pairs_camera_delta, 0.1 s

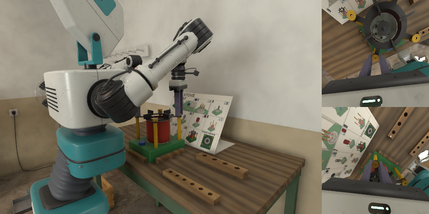R 90 31 932, 3 98 19, -43 18 -88, 24. L -120 34 956, 3 98 18, 34 16 -93, 25. Base. Camera 398, -3 -98 -18

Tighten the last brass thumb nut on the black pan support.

R: position x=+0 y=+0 z=+0 rotation rx=+0.0 ry=+0.2 rz=+0.0 grip=-24 | L: position x=+0 y=+0 z=+0 rotation rx=+0.1 ry=+1.0 rz=+0.2 grip=-25 | base forward=+0 left=+0 turn_left=+0.0
